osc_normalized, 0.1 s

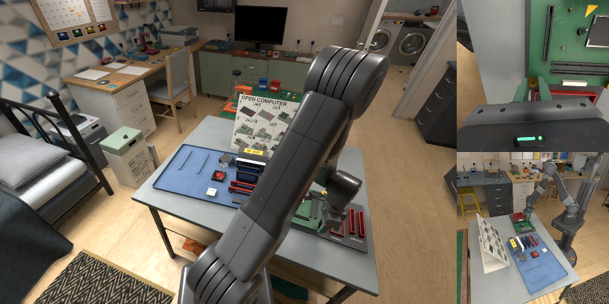R 297 -355 49, 0 0 -100, 96 -28 0, 22. Base. Camera -85 -4 744, 76 -2 -65, -3 -100 0

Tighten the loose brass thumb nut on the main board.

[0.002, -0.001, -0.002, 0.003, 0.005, -0.354, 1.00, 0.000, 0.000, 0.000]
